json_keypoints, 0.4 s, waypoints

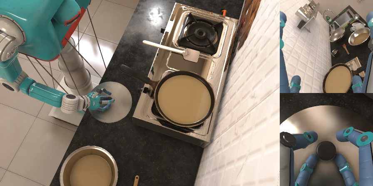R 342 -190 40, 55 58 -60, 22 -79 -57, 39, tips 0 -26 124, 27 0 123, 0 27 123, -28 0 123. L 411 156 582, 6 -100 -7, -100 -6 5, 126, tips 0 73 123, 73 0 123, 0 -73 123, -73 0 123. Camera 633 -595 1220, -12 38 -92, 94 35 2
{"right": {"points": [276.0, -260.4, 111.6, 335.0, -167.0, 56.3, 348.1, -213.6, 22.8], "thumb": [0.0, -25.5, 123.6], "index": [27.4, 0.0, 123.2], "middle": [0.0, 26.7, 123.4], "ring": [-27.7, 0.0, 123.4]}, "left": {"points": [403.9, 275.5, 590.8, 338.3, 151.4, 585.8, 483.9, 160.7, 579.1], "thumb": [0.0, 72.7, 123.1], "index": [72.8, 0.0, 123.1], "middle": [0.0, -72.8, 123.1], "ring": [-72.8, 0.0, 123.1]}}

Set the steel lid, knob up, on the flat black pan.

{"right": {"points": [276.5, -260.4, 107.8, 337.3, -173.8, 47.5, 346.5, -206.5, 24.0], "thumb": [0.0, -16.0, 123.6], "index": [19.6, 0.0, 123.2], "middle": [0.0, 17.5, 123.5], "ring": [-18.8, 0.0, 123.4]}, "left": {"points": [404.1, 275.3, 590.8, 338.5, 151.2, 585.8, 484.1, 160.5, 579.1]}}
